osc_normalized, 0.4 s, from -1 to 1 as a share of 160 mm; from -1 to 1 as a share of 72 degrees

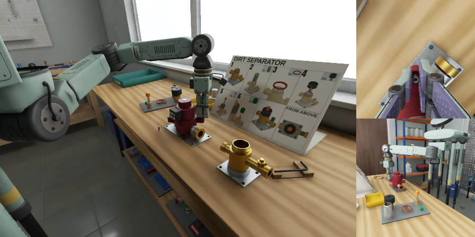R 702 -150 95, 0 0 -100, -91 -41 0, 9. Base. Camera 178 -501 390, 65 61 -45, 65 -75 -7

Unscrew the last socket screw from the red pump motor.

[0.016, 0.026, 0.001, -0.002, 0.002, 0.710, 0.88, 0.000, 0.000, 0.000]
